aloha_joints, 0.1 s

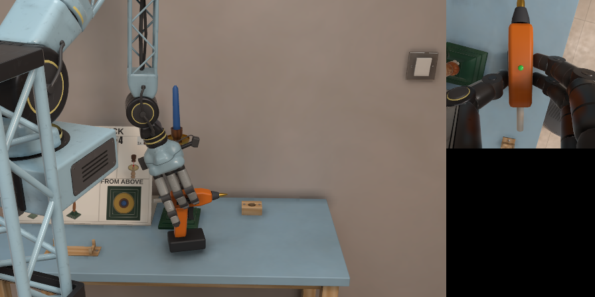R joints 3 52 4 130 59 -24 92, 552 -77 167, 17 -30 -94, -88 -48 -1, 27, tips 0 -26 175, 30 23 178, 0 24 178, -30 98 175. Torso joints 714. Camera -658 -627 878, 87 31 -39, 34 -94 0
[0.053, 0.905, 0.067, 2.277, 1.022, -0.415, 1.609, 0.17, 0.000, -0.026, 0.175, 0.030, 0.023, 0.178, 0.000, 0.024, 0.178, -0.030, 0.098, 0.175, 0.714]

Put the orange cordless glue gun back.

[0.058, 0.914, 0.077, 2.275, 1.018, -0.425, 1.615, 0.08, 0.000, -0.012, 0.170, 0.030, 0.011, 0.174, 0.000, 0.011, 0.174, -0.030, 0.095, 0.176, 0.713]
